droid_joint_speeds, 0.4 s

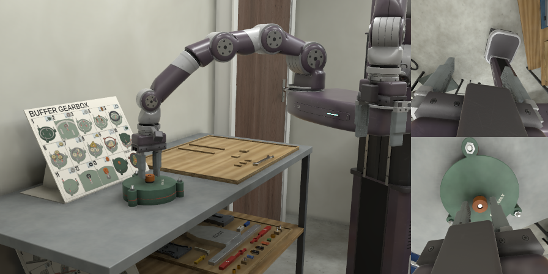R joints 4 68 18 46 0 48 76, 592 -229 75, 0 0 -100, -98 -17 0, 40. L joints 39 0 17 134 0 28 -39, 248 341 274, 0 0 -100, 0 -100 0, 94. Torso joints 858. Base. Camera 1041 1134 483, -41 -89 -20, -91 42 1

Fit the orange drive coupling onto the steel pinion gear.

[0.00, -0.76, 0.30, 0.63, 0.00, -0.18, 0.00, 0.57, 0.00, 0.00, 0.00, 0.00, 0.00, 0.00, 0.00, 0.00, 0.000, 0.000, 0.000, 0.000]
